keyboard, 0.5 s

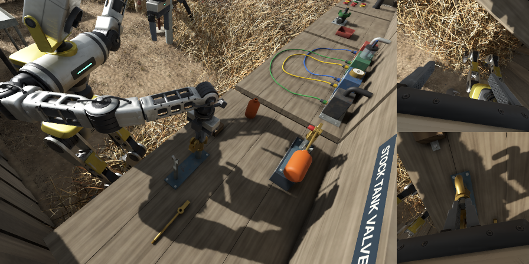R 54 588 476, 0 100 0, 77 0 -64, 12. L -132 371 865, 0 100 0, -32 0 -95, 110. Base. Camera 731, 6 76 65, 100 -8 0

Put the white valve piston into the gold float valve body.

R> r1 z15
